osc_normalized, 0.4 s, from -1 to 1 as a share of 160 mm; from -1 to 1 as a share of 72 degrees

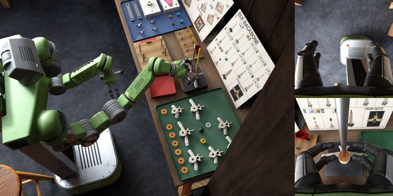R 782 2 917, 80 -1 -60, 0 -100 1, 39, tips 18 -28 130, 18 27 130, -18 28 130, -18 -28 130. L 342 184 715, 0 0 -100, 0 -100 0, 126, tips 18 74 147, 18 -74 147, -18 -74 147, -18 74 147. Base. Camera 401 -746 2196, 7 47 -88, 96 -28 -7

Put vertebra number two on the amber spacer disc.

[-0.248, -0.083, 0.040, 0.000, 0.000, 0.000, 0.31, 0.000, -0.018, 0.002, 0.000, 0.018, 0.000, 0.000, 0.014, -0.001, 0.000, -0.013, 0.001, 0.000, 0.000, 0.000, 0.000, 0.000, 0.000, -1.00, 0.000, 0.000, 0.000, 0.000, 0.000, 0.000, 0.000, 0.000, 0.000, 0.000, 0.000, 0.000, 0.000, 0.000, 0.000]
